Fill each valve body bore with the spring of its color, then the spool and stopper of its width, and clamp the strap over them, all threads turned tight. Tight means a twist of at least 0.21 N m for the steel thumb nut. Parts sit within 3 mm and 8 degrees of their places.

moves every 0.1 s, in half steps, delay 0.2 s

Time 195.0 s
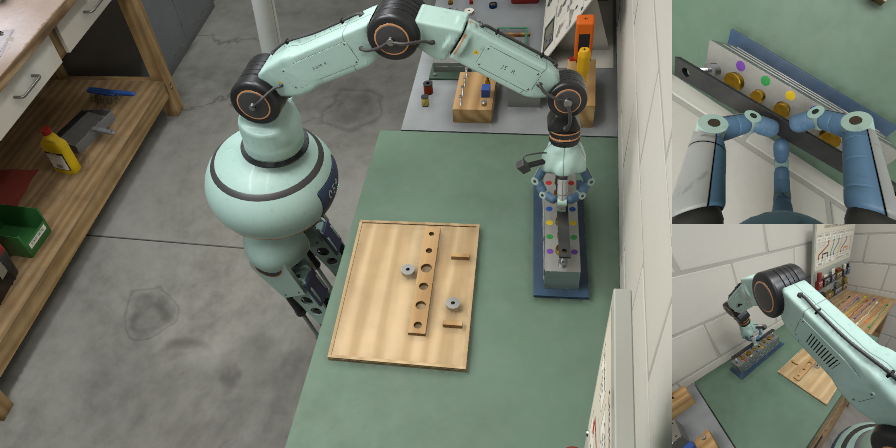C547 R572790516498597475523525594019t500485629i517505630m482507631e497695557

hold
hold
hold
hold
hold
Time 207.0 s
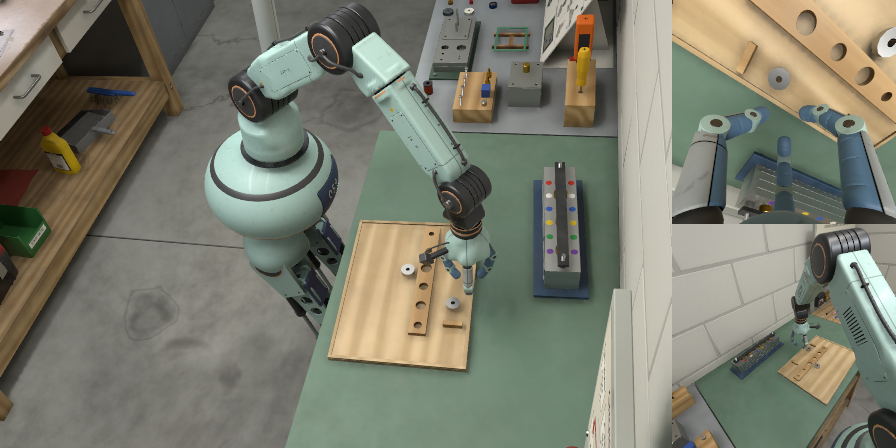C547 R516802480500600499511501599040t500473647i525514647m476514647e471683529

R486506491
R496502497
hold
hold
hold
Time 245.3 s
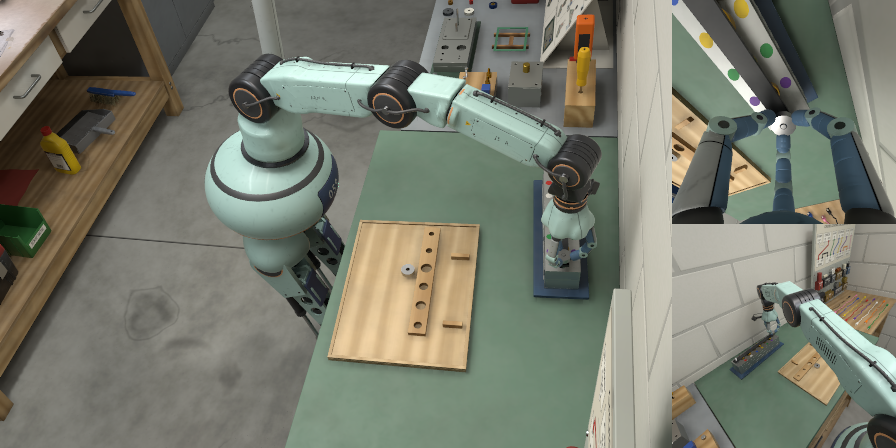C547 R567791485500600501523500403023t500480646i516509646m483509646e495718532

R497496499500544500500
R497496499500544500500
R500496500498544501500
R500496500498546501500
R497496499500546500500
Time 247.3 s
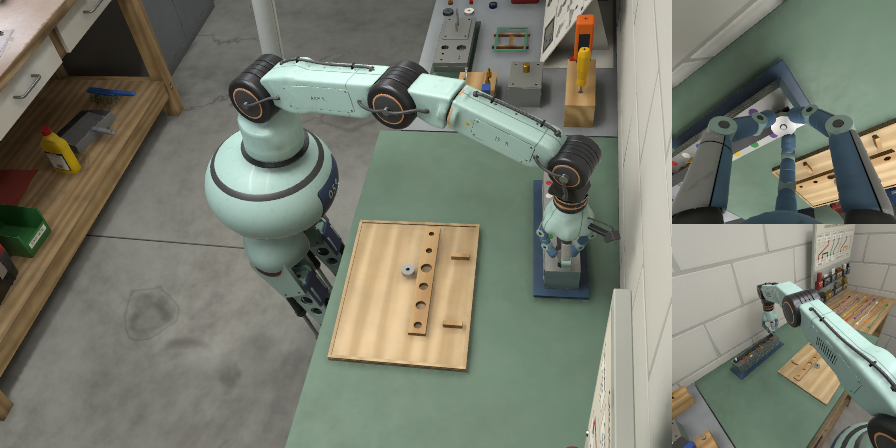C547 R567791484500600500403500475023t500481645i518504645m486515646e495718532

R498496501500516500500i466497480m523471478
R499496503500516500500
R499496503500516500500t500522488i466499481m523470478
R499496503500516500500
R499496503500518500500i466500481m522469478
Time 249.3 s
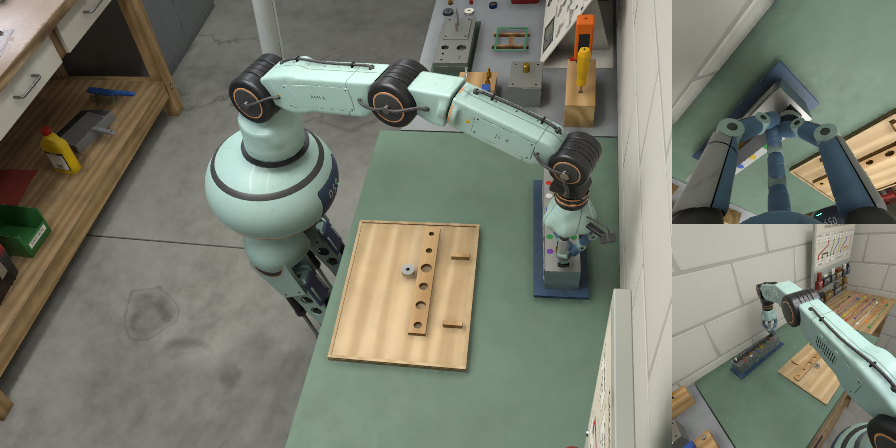C547 R568790485502600501400502491004t500486647i498501640m492491641e495717532

R489508492499472503500t500487500i525512507m484521506
R490508494501444502500i527514508m482525507
R491510496501416502500i526514507m483525506
R495512496501400502500i520511505m485521505
R495512496499398503500t500501500i505503502m487521506
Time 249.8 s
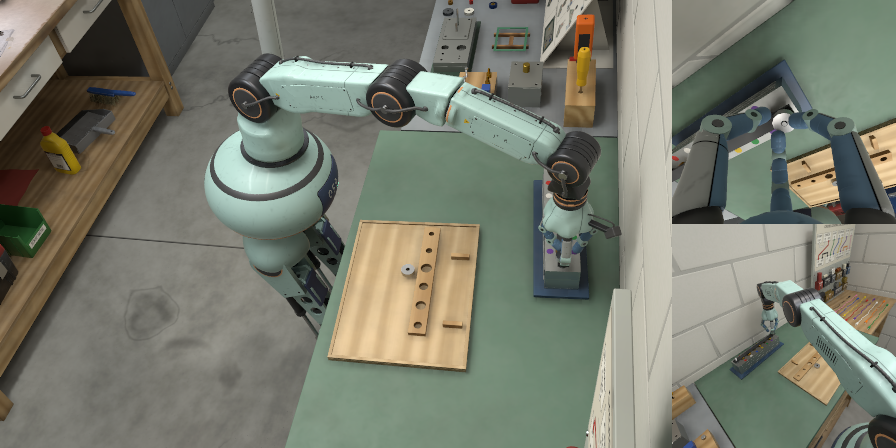C547 R567790484501600500411501454032t500473646i522512646m481503642e495717532

R499502498500394500500t500501500i496498500m500502501
R500498500500396500500i493496499m506494500
R499500498500396500500m507492499
R499500498501398502500
R499500498501424502500
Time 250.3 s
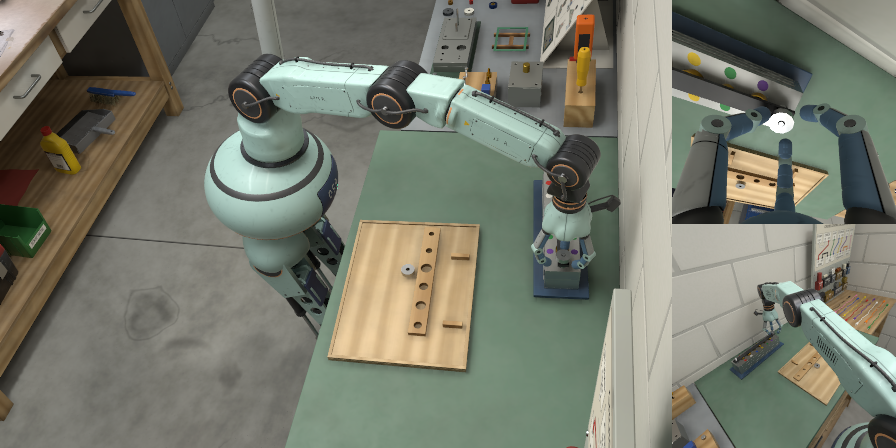C547 R566791484500600500488500401040t500474647i524514647m475516647e495717532

R500500500500466500500
R498500501500492500500
hold
hold
Rt500501500m501499500
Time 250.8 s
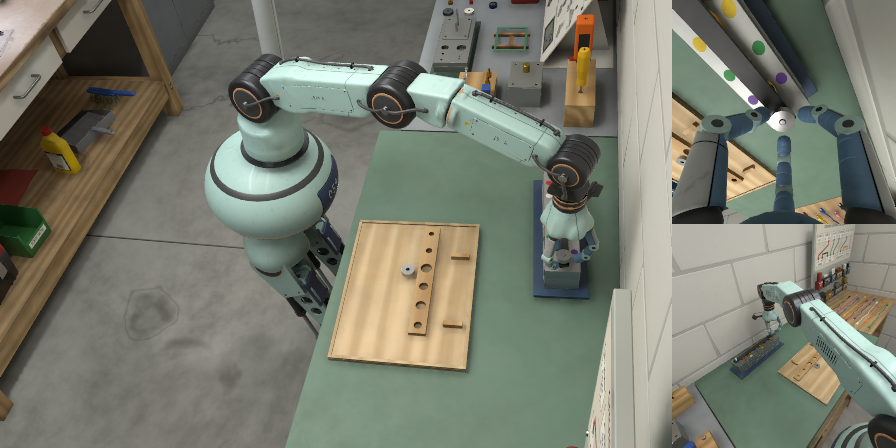C547 R566791484500600500522500402037t500474647i523513646m477513647e495718532

Rt500505500i496498500m504497500
R500500500500502500500
Rt500499500i496498500m504498500
R502500499500502500500t500499500i496498500m505498500
R502502499500506500500i496498500m504498500
R500502500500512500500i496497500m504497500
R498500501500520500500i500500499m504497500
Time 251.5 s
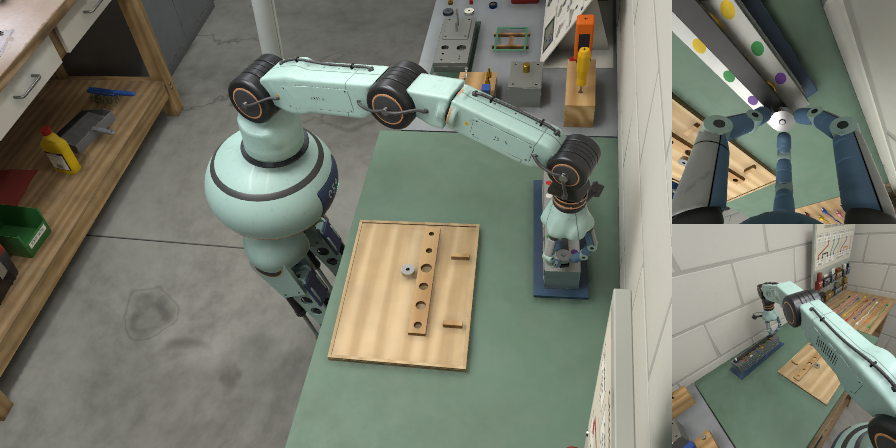C547 R566791484500600500519500402029t500474647i518511647m483510647e495718532

R498500501500528500500t500502499i498499499m501499499
R500502500500532500500t500512495i486493493m512493493
R500500500500532500500t500519492i477487487m521488486
R500500500500532500500t500519492i476487486m521487486
R500498500498532501500t500520490i474486483m523485484
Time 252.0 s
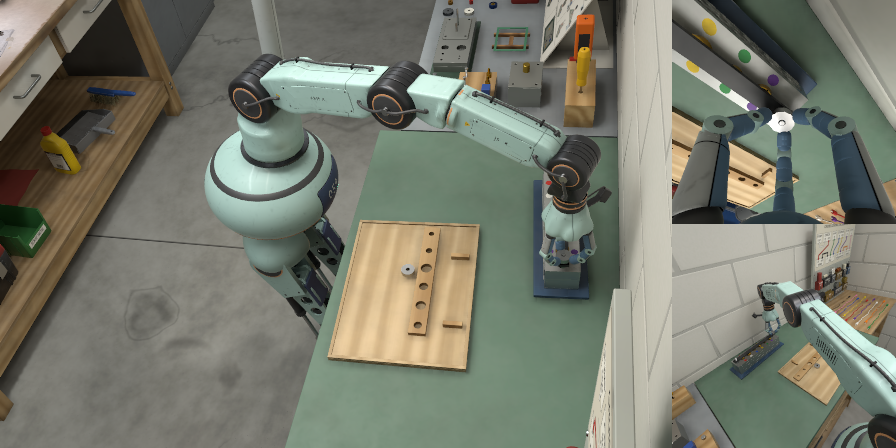C547 R566791484500600500495500400024t500477646i518509646m487509646e495718532

R502498499498530501500t500523489i471485481m523483482
R502498499499532498500t500525487i470483478m524481480
R504498498499534498500i469483478
R504498498499532498500m521479481
R502500499500498500500i468485478
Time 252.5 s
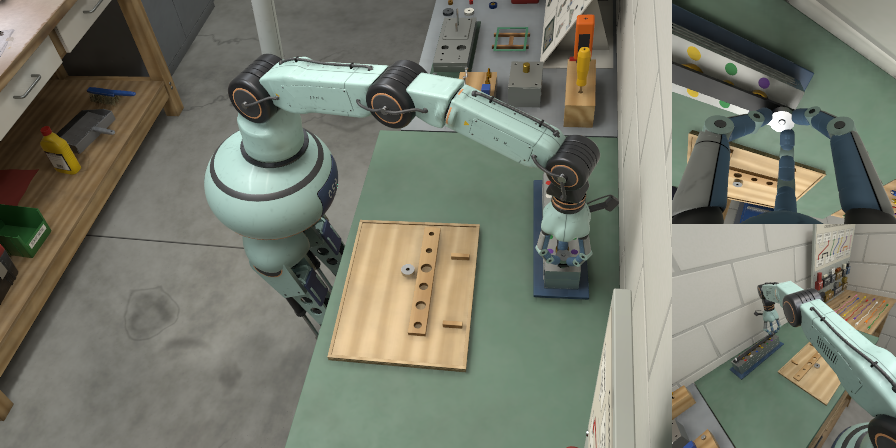C547 R565791484500600500466500406022t500476646i518508646m491511645e495718532

Rm520476481
hold
hold
Ri471486480m521476480
R500500500
hold
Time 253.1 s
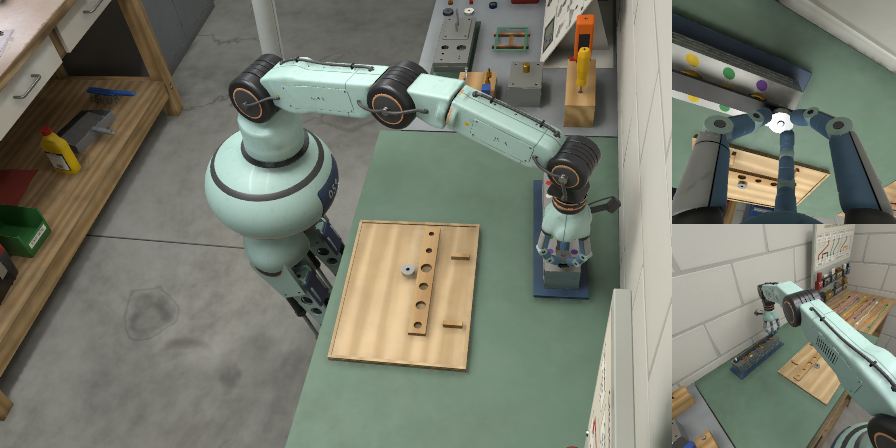C547 R566791484500600500467500406022t500476646i516508646m489511645e495718532

Rm521475480
hold
Rm520474480
R498500501t500514494i484493491m513488491
R496500502t500501500i499500500m501500500
R496500502500490500500t500498500i502501500m498501500
R496500502500474500500t500496500i502502500m496501500
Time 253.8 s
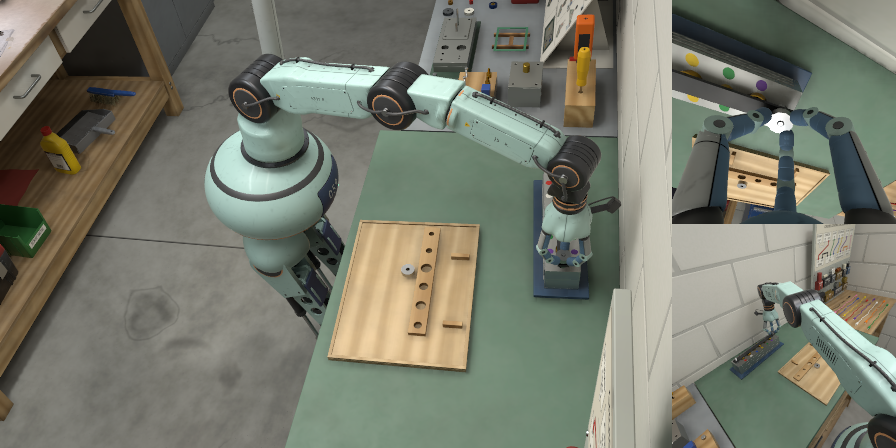C547 R566791484500600500467500406024t500475647i517508646m489511646e495718532

R498502501500450500500i501501500m496501500
R501500502500420500500i500500499
R501500502503402501500t500502500
R500500504503400501500t500503500i500498499
R499500503502398499500i499498499
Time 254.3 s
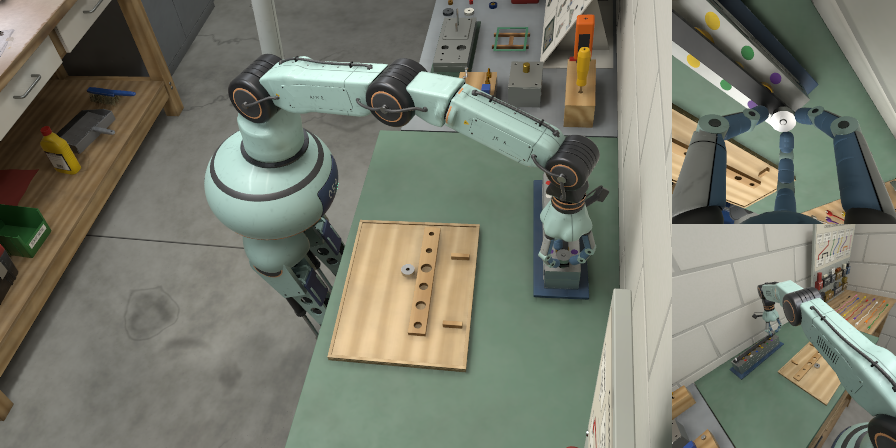C547 R566791484500600500523500403032t500472647i520512646m485513646e495717532

R499498503500398500500i498496499
R499498503500396500500
R501498502503398501500i497496498
R501498502502420499500i497496498
R501502502500462500500m502499499
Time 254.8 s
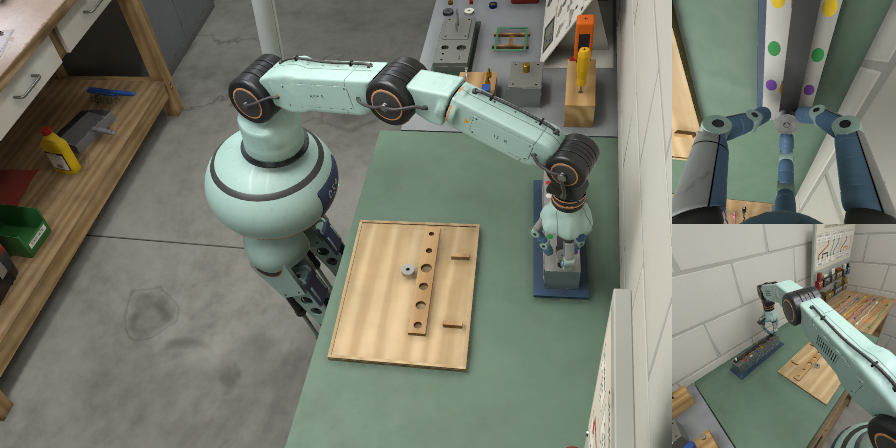C547 R566791485500600500593500463032t500474647i521511646m483513646e495717532

R498500501m503499499
Ri497498499m504499499
hold
Rt500505500i500502501m499498500
Ri501503501
R500500500500502500500t500505500m499498500
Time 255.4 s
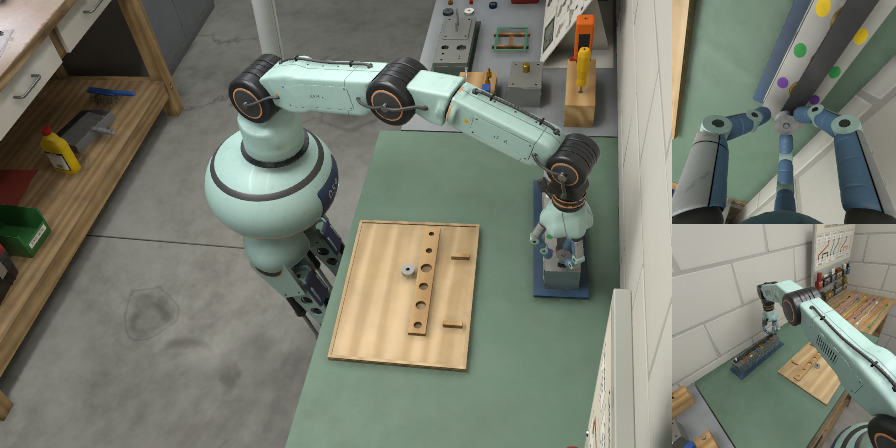C547 R566791485500600500598500479031t500475647i521510646m482513647e495716532

Rt500505500
R500500500500504500500t500505500m500499500
R500500500500508500500t500505500
R501500502500514500500t500506497i491495497m509494496
R503500501500524500500t500511494i484491493m516491492
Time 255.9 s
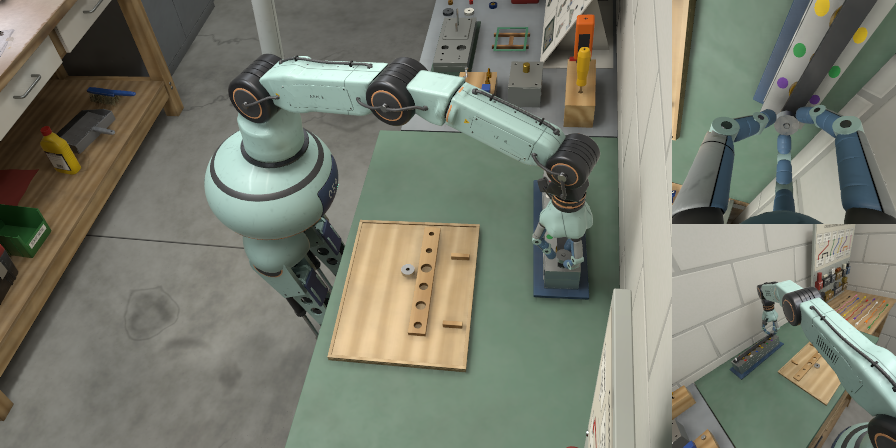C547 R566791485500600500597500476028t500482647i522512647m480512647e494716532

R503500501500530500500t500516491i479488489m521488488
R500500500500532500500t500517491i478490488m521487487
R500498500499532498500t500519489i475490486m523485485
R502498499499534498500t500521488i471490483m525482483
R502498499500534500500t500522487i468491481m526480481
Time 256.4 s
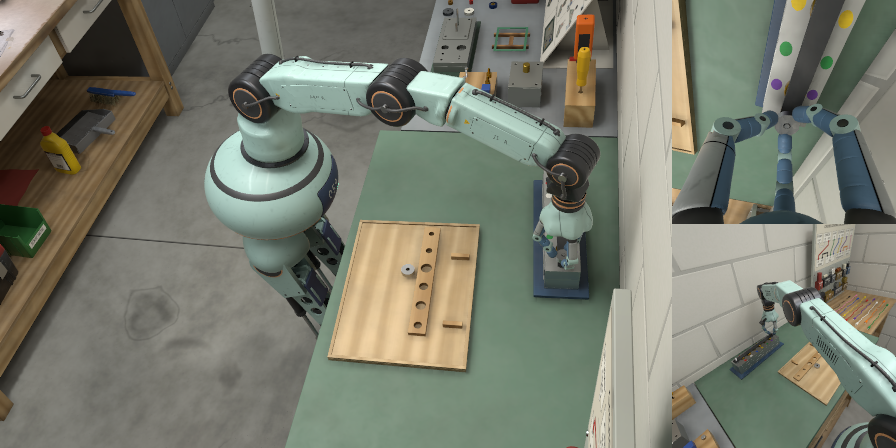C547 R566791485500600500589501454023t500484646i521507646m484512646e494716532

R503498501500532500500m525479481
R503498501500526500500i466494481m523477481
R503498501500520500500i466495481m522476481
R503498501500514500500i465495481m521474481
R502498499497512499500
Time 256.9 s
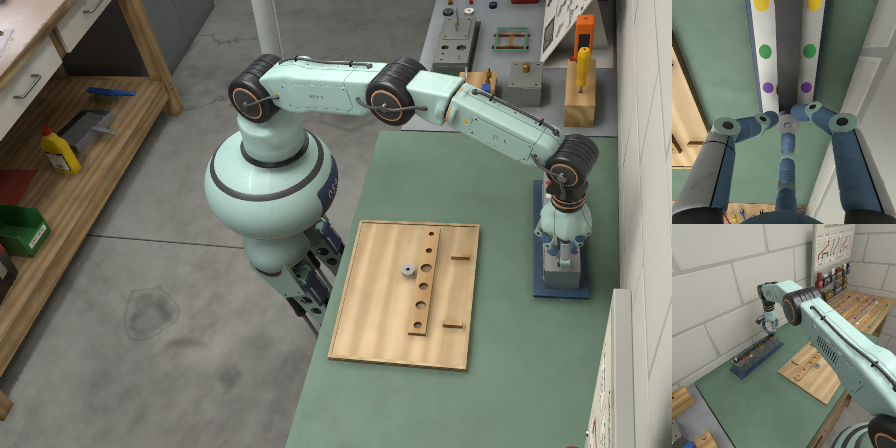C547 R566791485500600501573501432023t500484646i522505645m486514645e495717532

R500500500500498500500i465497481m520472481
hold
Rt501522487i464498481m520471480
hold
Rt501522487i464498481m520470480
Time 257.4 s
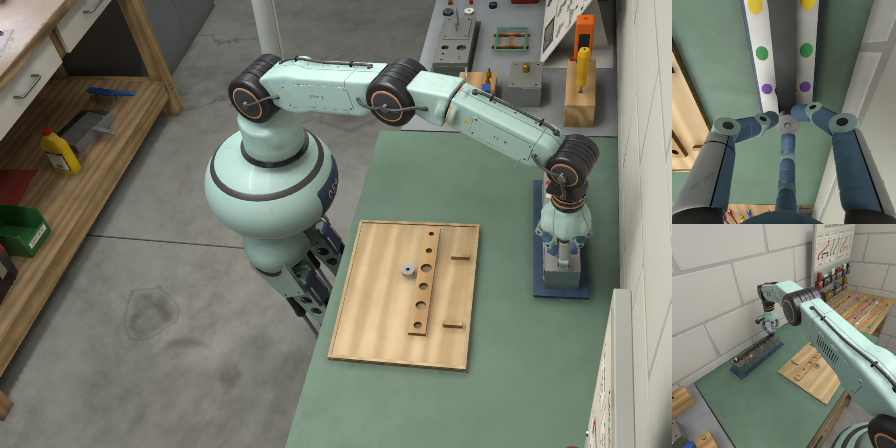C547 R566791485499600501572501431023t500484646i522505645m486514645e495716532

R502500499500500500500t501520488i463497480m524483482
Rt500518489i473485482m519504493
Rt500519489i476483482m520503492
Rt500517491i479486486m518502493
R491508487m517500492
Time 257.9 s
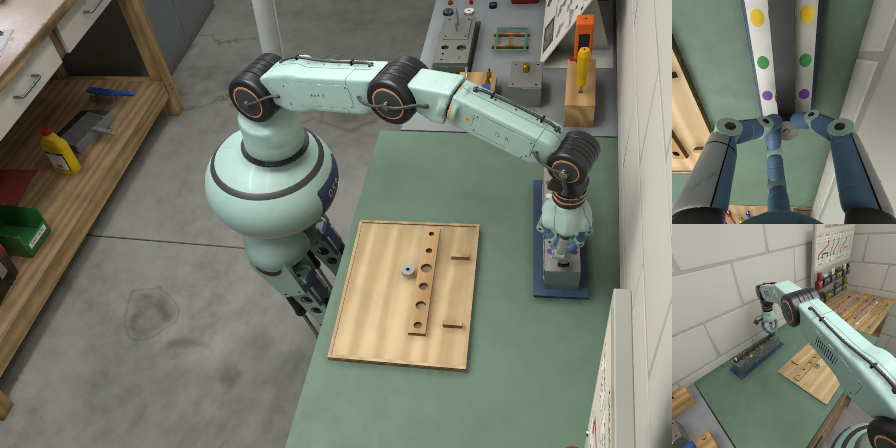C547 R567790487500600501573501431006t500491642i512507643m492494638e495716533

Rt500516491i478488485m517497491
Rt500512492i482490487m514499493
R492510486498502501500t500497499i495497496m500507501
Rt500483503i509505502m486515507
Rt500479504i513509503m481518508
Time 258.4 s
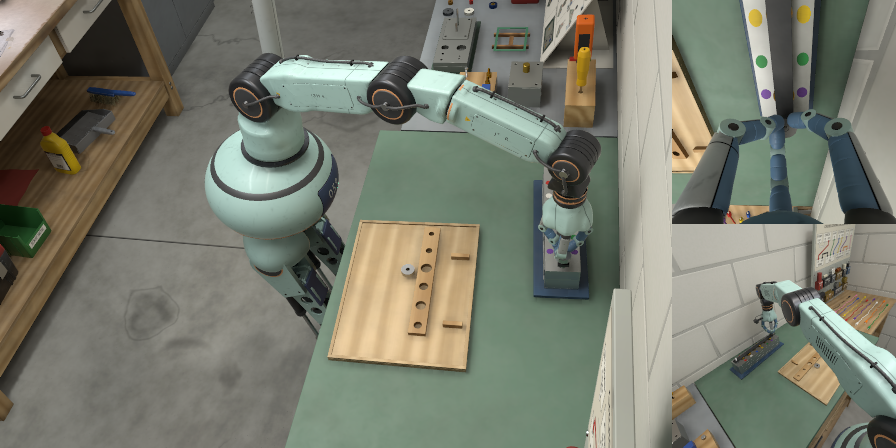C547 R567790487500600501572501431006t500491643i512506644m491496638e495716533

Rt500478505i512511503m483517507
Rt500491501i509510502m482516507
Rt500499500i504503501m480516508
Ri500499500m479517508
Rt500502500i498498500m479517508
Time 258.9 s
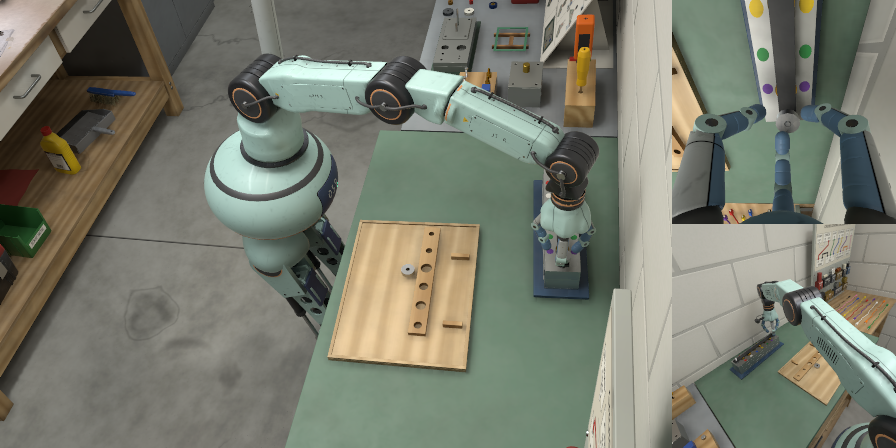C547 R566790485500600500572500430038t500469647i527517647m484507641e494716532

R500512496m484513506
Rt500501500m503497500
Rm508493498
R498492501m508493498
R500482500
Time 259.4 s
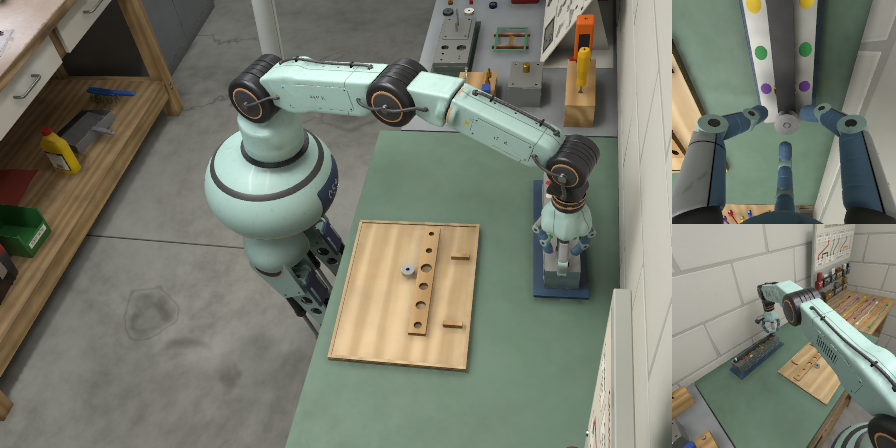C547 R566791485500600501572501430047t500471647i526515647m470518648e495717532

R489466501
R475450504500496500500
R457452509500480500500
R435470515500460500500
R420490516501446502500
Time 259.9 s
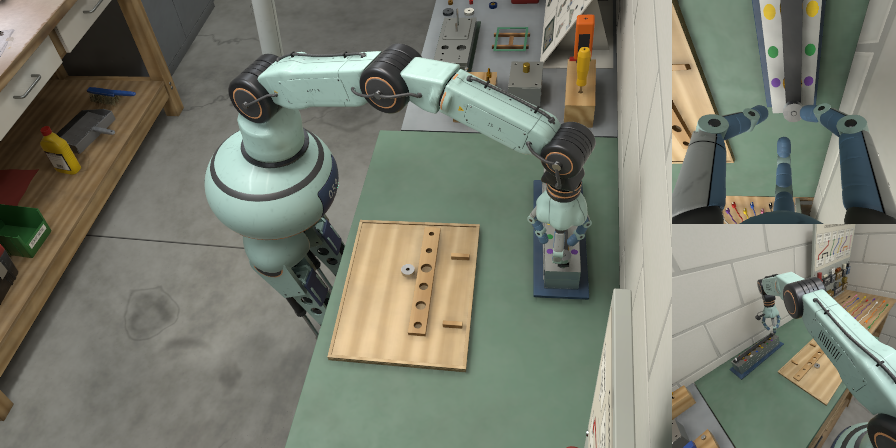C547 R561782486500600500576500435043t500471647i526515647m474515647e491704534

R416504518501440502500
R416516518501434502500
R419522519501430502500
R421526518501424502500
R421528518501420502500
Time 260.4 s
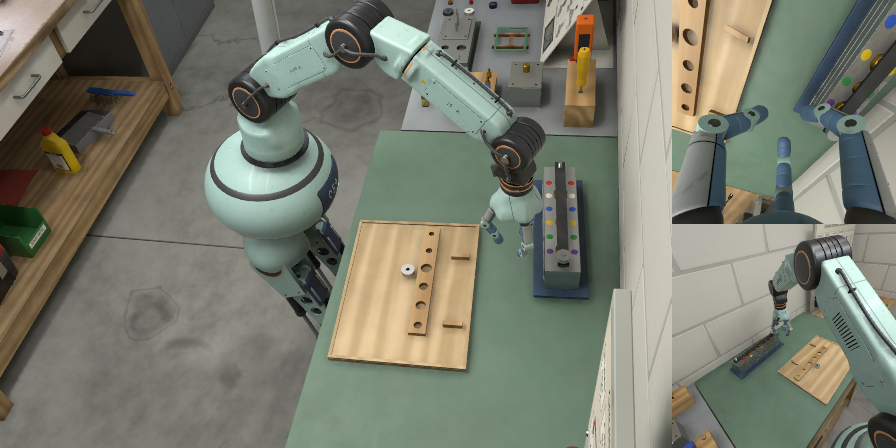C547 R539783491500600500599500487043t500471647i526515647m474515647e478682539

R421530518503418501500
R421532518503416501500
R423532517500416500500
R424530516500416500500
R423530517501416502500
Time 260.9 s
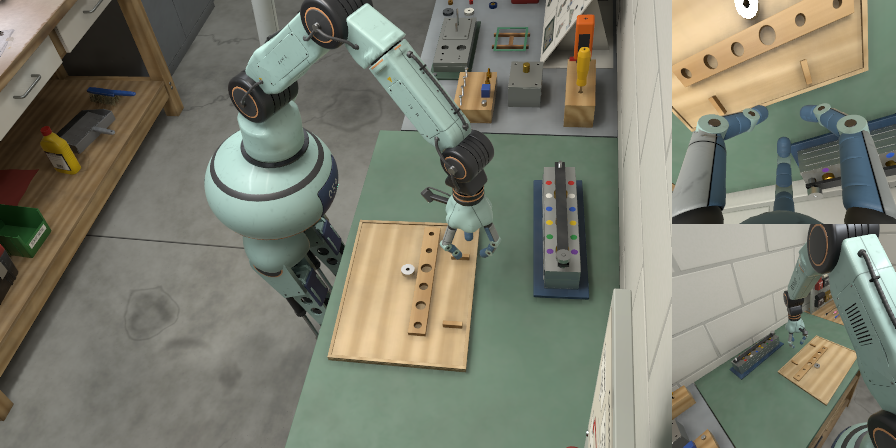C547 R518792495500600499581500559043t500471647i526515647m474515647e470673541

R421530518501418502500
R423532517500422500500
R426530515500424500500
R437526514501430502500
R446522513501432502500
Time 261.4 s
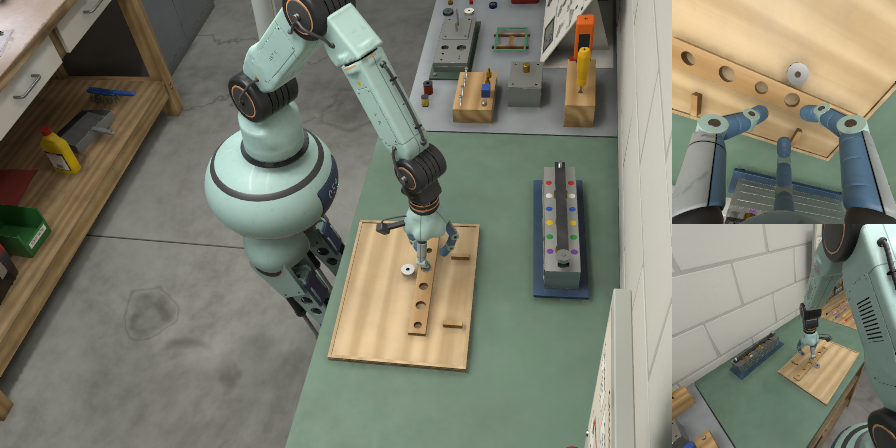C547 R497800500501600499519501598043t500471647i526515647m474515647e463668540

R459516508501438502500
R475510504500446500500
R486506503500462500500
hold
hold
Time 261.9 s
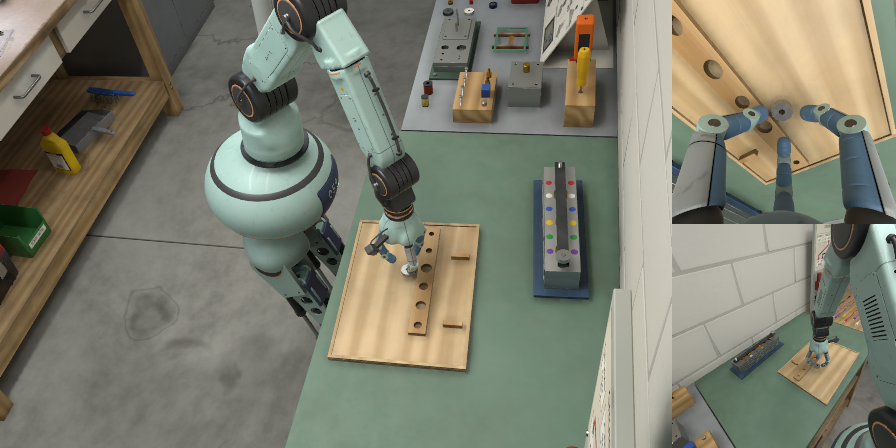C547 R487804502500600499467501595043t500471647i526515647m474515647e460668539

hold
hold
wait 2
R499508498
R501516497
R500524496
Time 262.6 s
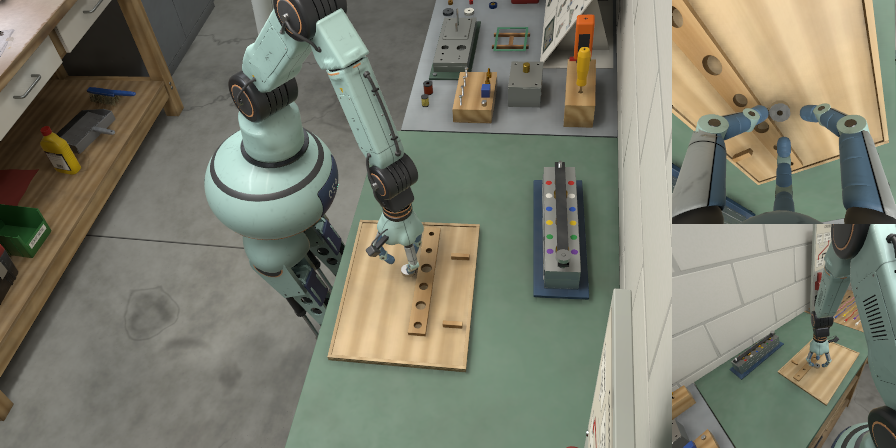C547 R487805502500600499466501594043t500471647i526515647m474515647e460668538

R500528496
R498524496
R499516498
R500508500
hold
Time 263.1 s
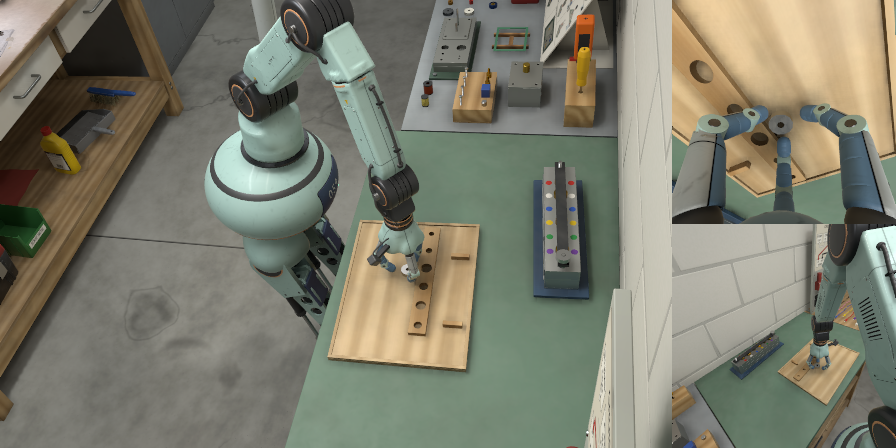C547 R487811501500600500467500594043t500471647i526515647m474515647e463672535

R500500500
hold
Rt500505500i495497500m505497500
R502502499
R504502500t500505500i495497500m505497500
R504502500t500505500i495497500m505497500
R504502500t500501499i498499499m502499499
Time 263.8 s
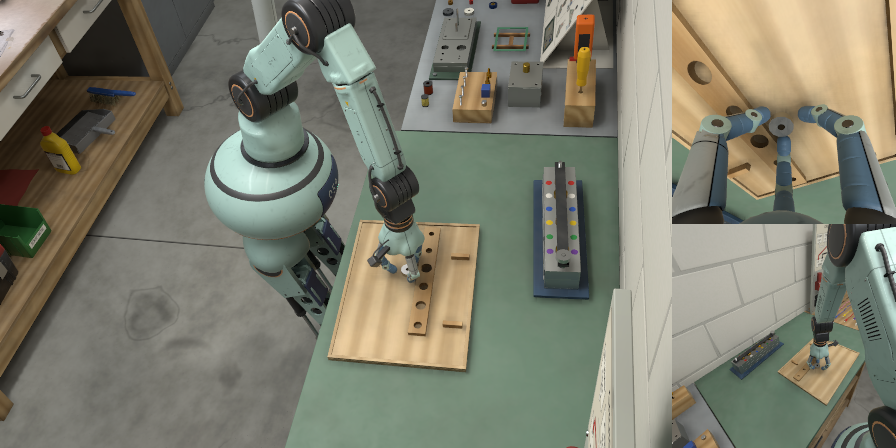C547 R487811501500600499467501594034t500475647i522512647m478512647e463672534

Rt500505498i493496497m507496497
Rt500509496i489493494m512493494
Ri489494495
R500496500t500510496i488494494m512493494
R501478502m512493494
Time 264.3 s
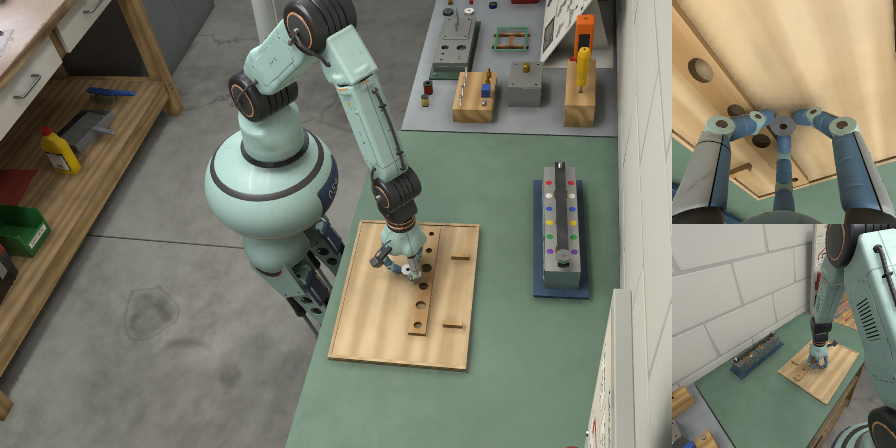C547 R488812501500600499466501594025t500479646i517510645m483510646e464673534

R506458503i488493494m513492493
R523436513500506500500t500510496
R545422524501514502500i487492494m514492493
R567432536501518502500t500512495i485492493m515491492
R582452547500522500500t500513494i484491491m517490491
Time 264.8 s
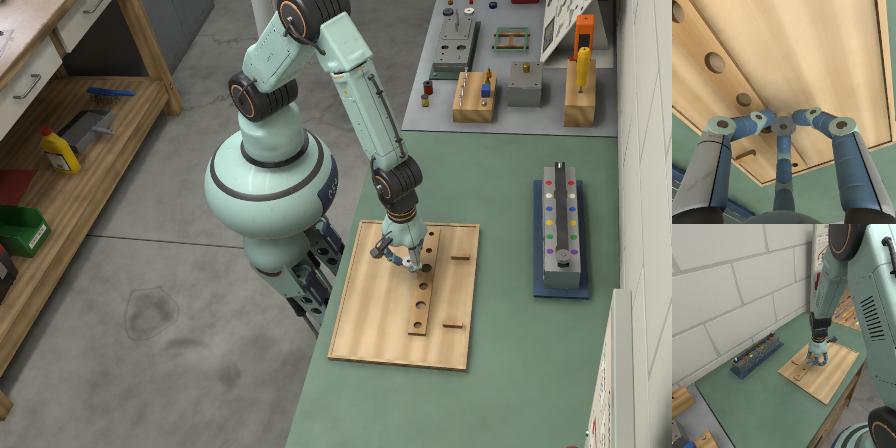C547 R491801503500600499470501595024t500480646i517510645m483510646e461666542

R590468549500524500500t500514494i483491491
R597472552502526499500
R595476553502528499500
R594478552500528500500
R595482553500530500500
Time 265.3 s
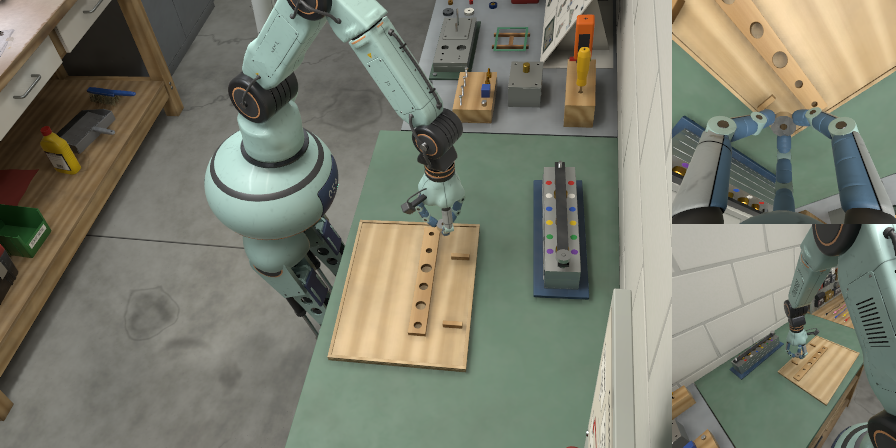C547 R515789516500600500491500600024t500480646i516510645m483510646e467665552

R595484553501530497500
R597486554501530497500
R595490553500530500500
R595494553500530500500
R598496556499530498500
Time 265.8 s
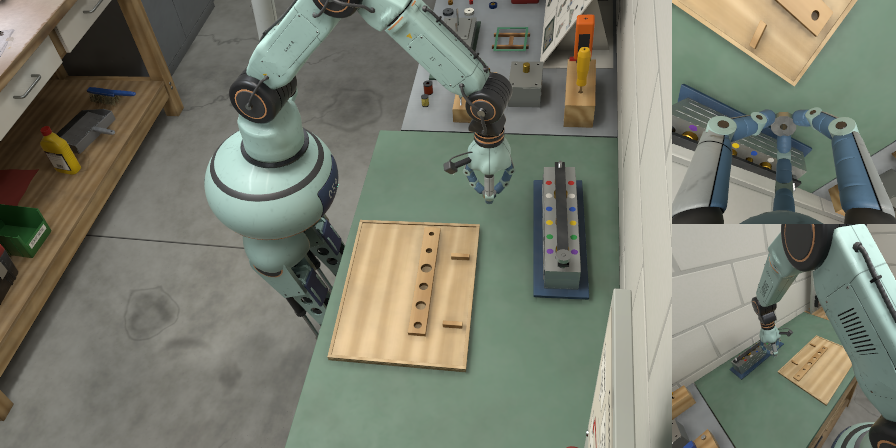C547 R541785530499600500519500598024t500480646i516510645m483510646e479672559

R598498556501530497500
R595500553501528497500
R588502550501526497500
R576504543500522500500
R556506531500520500500
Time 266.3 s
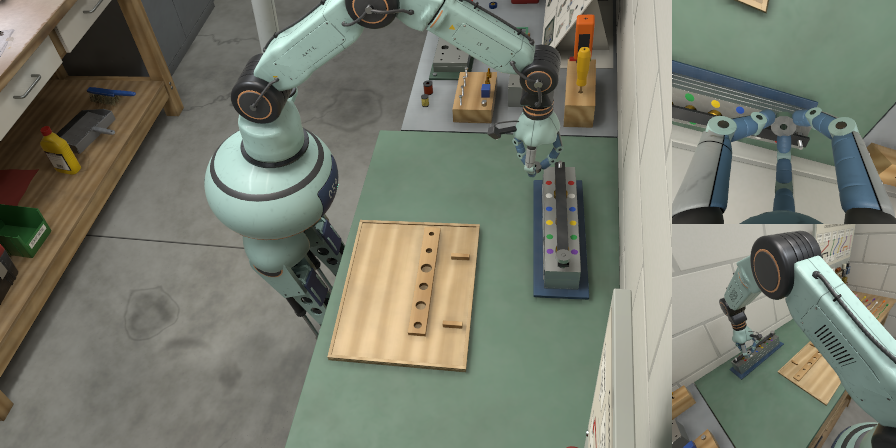C547 R567784545500600500545500590024t500480646i516510645m483510646e493685564

R532508517501518497500
R515504508501512497500
hold
hold
Ri484489491m518490490
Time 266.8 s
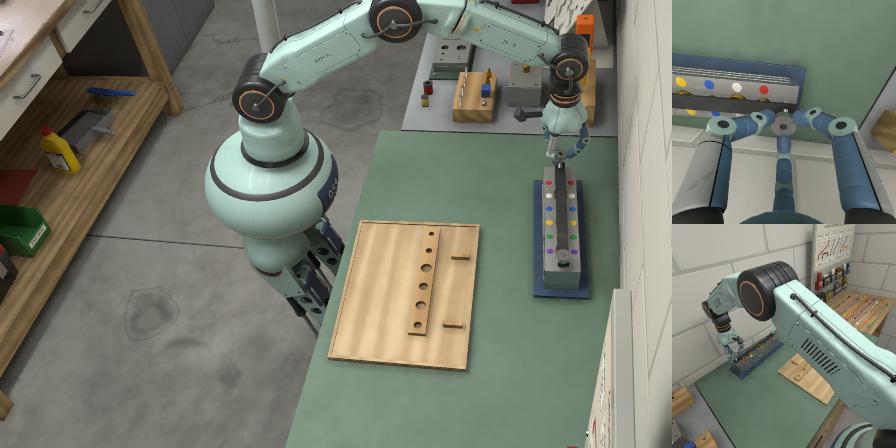C547 R578785551500600500558500582024t500480646i516510645m483510646e498693566

hold
hold
hold
R501502502
R501506502
R504510503
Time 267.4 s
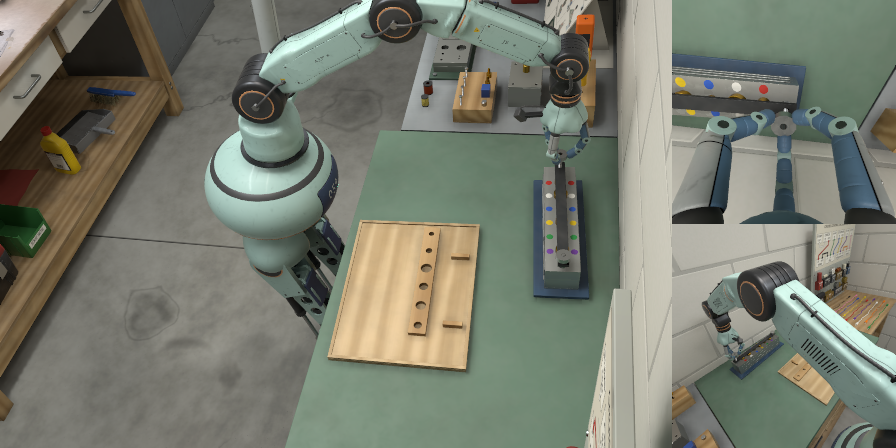C547 R578785551500600500558500582024t500480646i517509645m483510646e498693566

R504512503
R501512502
R500510500i483491491m517490491
R500510500
R500510500
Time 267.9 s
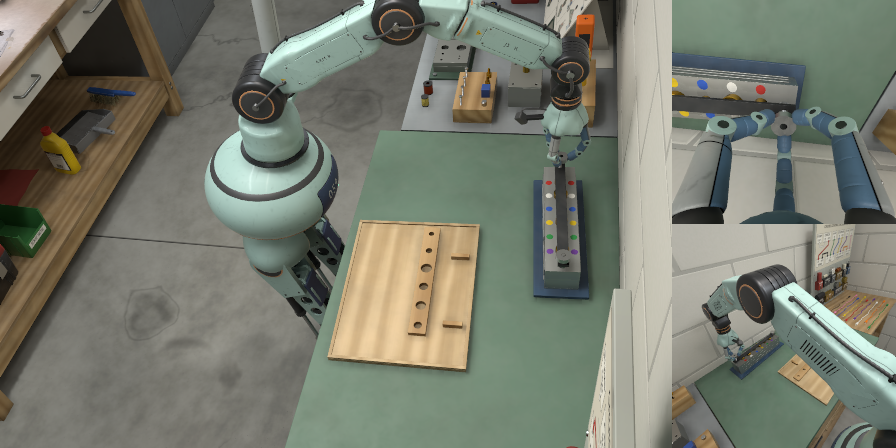C547 R579788551500600500558500582024t500480646i517509645m483510646e499694566

R500510500
R500510500
hold
hold
hold
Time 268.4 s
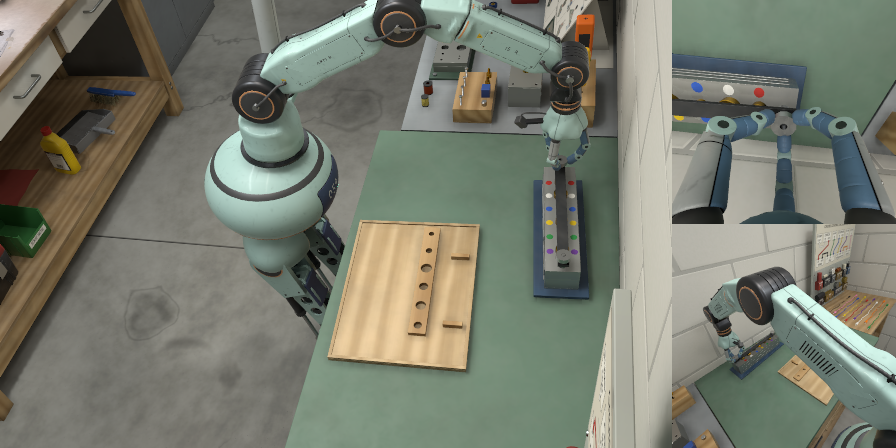C547 R578791551500600500558500582024t500480646i517510646m483510646e500695566

hold
R500502500
hold
R500504500
R500506500
R500500500
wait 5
R500500500500516500500
R500500500500538500500
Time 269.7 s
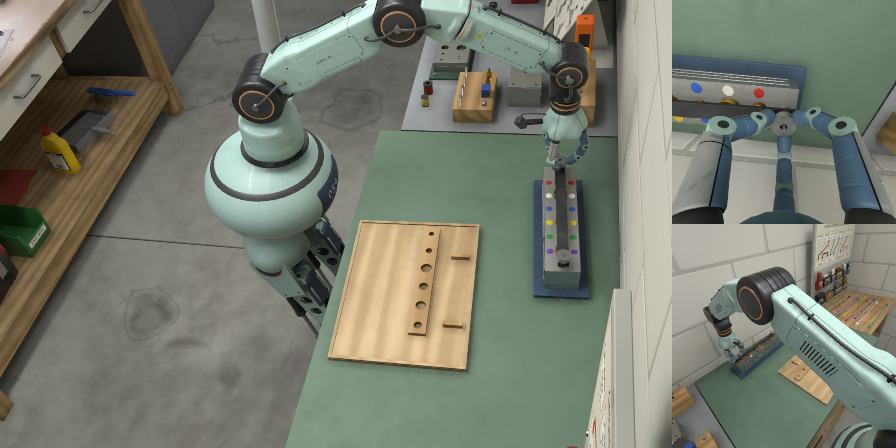C547 R578791551500600500558500582024t500480646i517510646m483510646e500695566

R500500500500572500500
R500500500498600501500
R500500500498614501500i483492491m516489491
R500500500499616498500
R500500500499618498500
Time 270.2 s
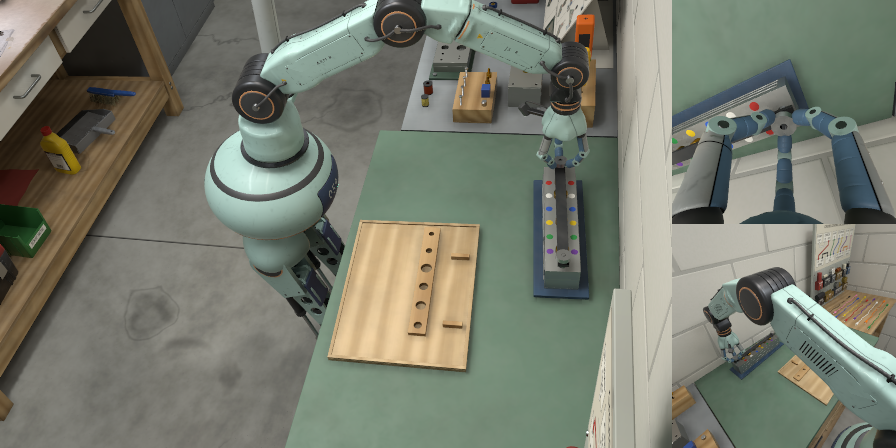C547 R578791551500600500597500524024t500480646i517510646m483510646e500695566

R500500500500616500500
R500502500500618500500
R500502500500616500500
R500500500498618501500
R500500500497616499500
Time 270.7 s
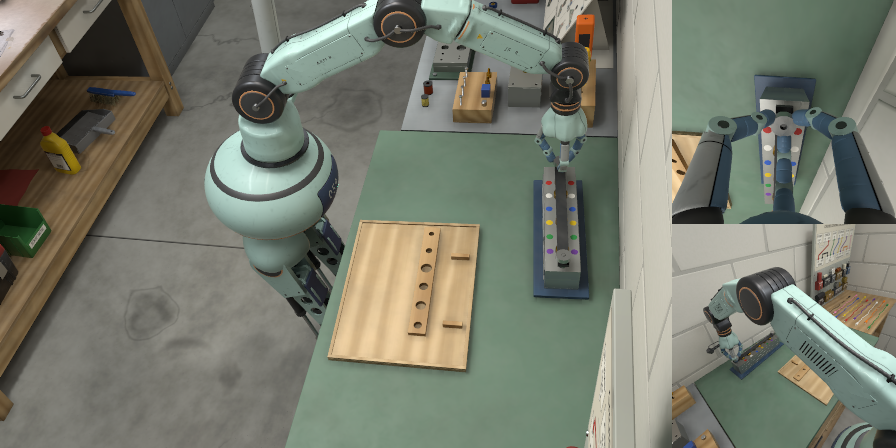C547 R578791551500600500565500424024t500480646i517510645m483510646e500695566

R500500500499616498500
R500500500499616498500
R500502500498616501500
R500502500498616501500
R500500500499620498500
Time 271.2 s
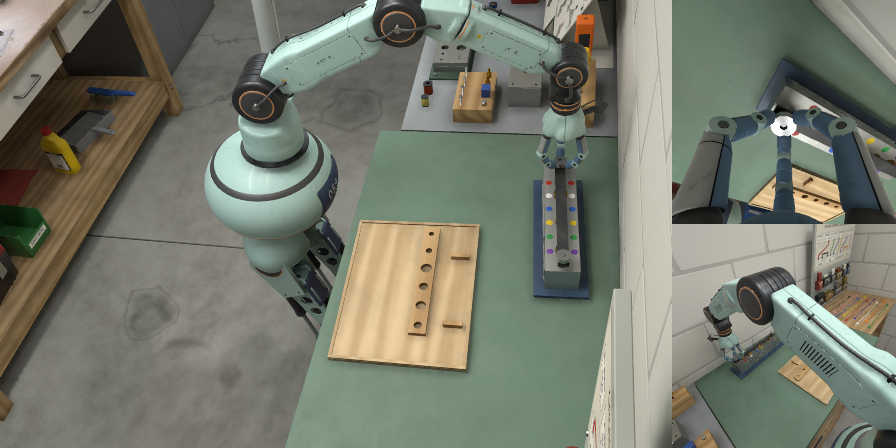C547 R578791551500600500463500407024t500480646i517510646m483510646e500695566

R500500500499620498500
R500502500500618500500
R500502500498608501500
R501500502498570501500
hold
